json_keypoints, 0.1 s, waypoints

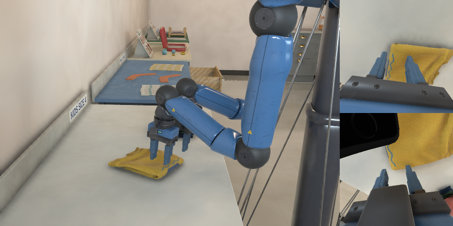R 364 -32 81, 10 -3 -99, 95 -28 11, 44. L 399 91 80, 10 -3 -99, 96 -28 11, 44. Base. Camera 89 1144 605, 24 -92 -31, -97 -26 2
{"right": {"points": [351.4, -28.6, 200.0, 333.4, -23.1, 77.2, 394.2, -40.9, 84.1]}, "left": {"points": [386.6, 94.6, 199.7, 429.5, 82.2, 83.8, 368.0, 99.9, 77.0]}, "base": [0.0, 0.0, 0.000]}

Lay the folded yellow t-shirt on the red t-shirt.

{"right": {"points": [354.7, -29.2, 199.4, 334.1, -22.8, 76.8, 397.8, -41.4, 83.2]}, "left": {"points": [389.5, 94.4, 199.0, 431.8, 82.1, 82.8, 370.3, 99.8, 76.4]}, "base": [0.1, -0.1, 0.000]}
